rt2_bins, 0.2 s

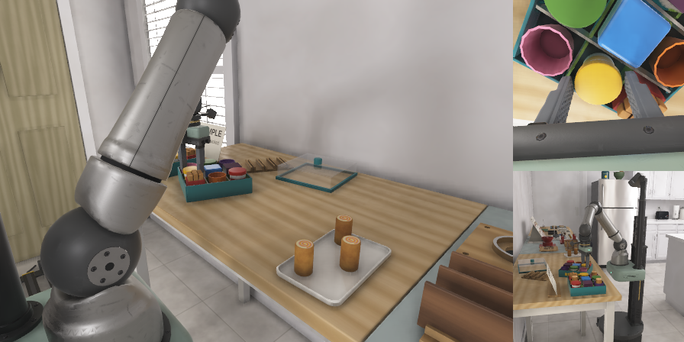R 394 353 69, -1 0 -100, 26 -97 0, 56. Base. Camera -39 -409 339, 63 71 -31, 74 -67 -1

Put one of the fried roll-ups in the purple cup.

0 128 128 130 128 128 128 105 128 128 128
